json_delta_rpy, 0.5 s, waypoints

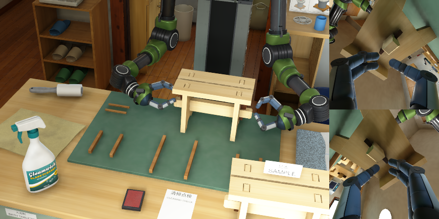R 500 -104 128, 0 99 13, -79 -8 61, 19, tips 0 -19 145, 12 18 147, -12 18 147. L 503 206 123, -1 -99 14, 79 -9 -61, 19, tips 0 19 129, 12 -18 130, -12 -18 130. Base. Camera 1877 193 1058, -79 -19 -58, -24 97 2

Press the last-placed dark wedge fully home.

{"right": {"position": {"x": -0.6, "y": 29.4, "z": -4.7}, "rotation": {"roll": 0.0, "pitch": -0.1, "yaw": -0.1}, "grip": 0.16, "thumb": {"thumb_x": 0.0, "thumb_y": -0.3, "thumb_z": 0.1}, "index": {"index_x": 0.0, "index_y": 0.2, "index_z": 0.0}, "middle": {"middle_x": 0.0, "middle_y": 0.6, "middle_z": 0.0}}, "left": {"position": {"x": 0.1, "y": 0.6, "z": 0.2}, "rotation": {"roll": -0.3, "pitch": 0.3, "yaw": 0.5}, "thumb": {"thumb_x": 0.0, "thumb_y": -0.2, "thumb_z": -0.1}, "index": {"index_x": 0.0, "index_y": -0.2, "index_z": 0.0}, "middle": {"middle_x": 0.0, "middle_y": -0.2, "middle_z": 0.1}}, "base": {"forward": 0.0, "left": -0.3, "turn_left": 0.0}}
